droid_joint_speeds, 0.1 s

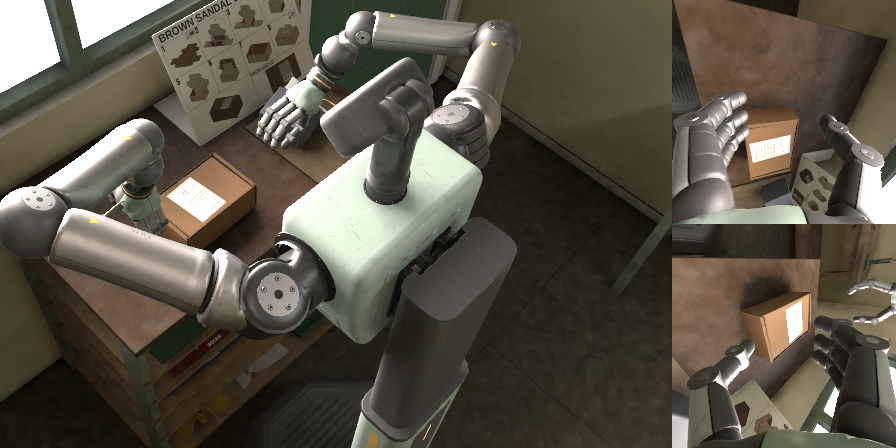R joints 65 72 -73 113 -52 27 47, 465 -183 1042, 2 76 -65, 1 65 76, 69, tips 0 -44 145, 23 43 147, 0 43 147, -23 42 147. L joints 118 38 -121 123 -66 -6 -7, 514 184 1048, 29 1 -96, 96 3 29, 84, tips 0 52 145, 23 -50 147, 0 -50 147, -23 -50 147. Torso joints 810. Base. Camera -338 644 2348, 35 -47 -81, -73 -68 8

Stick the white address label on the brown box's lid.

[0.00, 0.00, 0.00, 0.01, 0.00, -0.01, 0.01, 0.45, 0.000, 0.000, 0.000, 0.000, 0.000, 0.000, 0.000, 0.000, 0.000, 0.000, 0.000, 0.000, 0.00, 0.01, 0.00, 0.01, 0.00, 0.00, 0.00, 0.33, 0.000, 0.000, 0.000, 0.000, 0.000, 0.000, 0.000, 0.000, 0.000, 0.000, 0.000, 0.000, 0.001, 0.000, 0.000, 0.00]
